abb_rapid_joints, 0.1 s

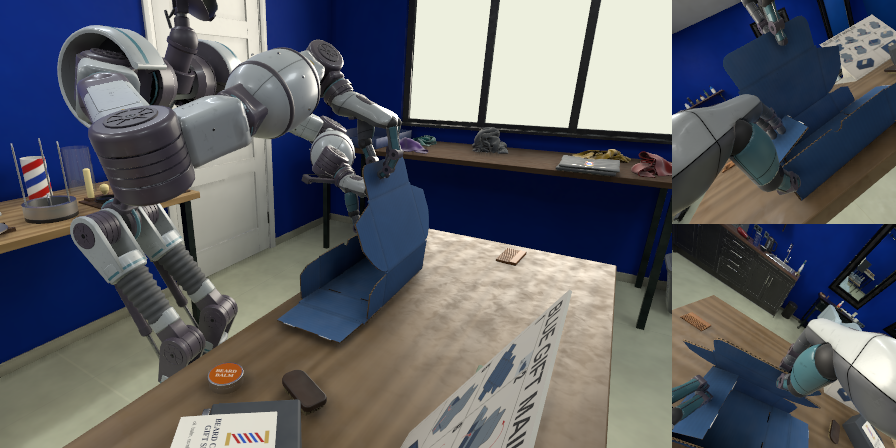R joints 100 45 -66 127 41 -105 82, 686 -136 273, 13 -3 -99, 95 -27 14, 0, tips 20 48 153, 27 66 155, 6 67 154. L joints 80 50 -80 127 2 -46 71, 648 0 86, 39 -31 -87, -75 43 -49, 78, tips 21 -11 154, 29 -109 155, 6 -110 154. Torso joints 441. Base. Camera 853 -1024 461, -27 90 -33, 96 29 1
T_ROB_R: MoveAbsJ [100.5,45.0,-66.2,126.5,40.9,-104.5,81.6], vmax, fine, tool0;
T_ROB_R: g_MoveTo 0.0;
T_ROB_R: Set_thumb [20.0,48.5,153.5];
T_ROB_R: Set_index [27.5,65.7,154.8];
T_ROB_R: Set_middle [6.1,67.2,153.6];
T_ROB_L: MoveAbsJ [80.0,49.9,-79.9,126.9,2.3,-46.0,71.2], vmax, fine, tool0;
T_ROB_L: g_MoveTo 78.2;
T_ROB_L: Set_thumb [21.4,-10.8,153.6];
T_ROB_L: Set_index [29.3,-109.2,154.9];
T_ROB_L: Set_middle [6.2,-109.6,154.5];
Set_torso [440.9];
Set_base [0.0,0.0,0.0];

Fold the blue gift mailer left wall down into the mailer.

T_ROB_R: MoveAbsJ [100.2,45.3,-68.7,130.8,35.9,-105.9,84.5], vmax, fine, tool0;
T_ROB_R: Set_thumb [24.3,74.0,143.0];
T_ROB_R: Set_index [28.5,47.5,147.2];
T_ROB_R: Set_middle [6.3,61.0,151.2];
T_ROB_L: MoveAbsJ [85.5,50.2,-83.9,125.1,11.7,-42.4,64.6], vmax, fine, tool0;
T_ROB_L: g_MoveTo 76.6;
T_ROB_L: Set_thumb [21.2,-11.2,153.7];
T_ROB_L: Set_index [30.2,-107.3,155.0];
T_ROB_L: Set_middle [6.2,-110.0,154.4];
Set_base [0.0,-0.1,0.0];
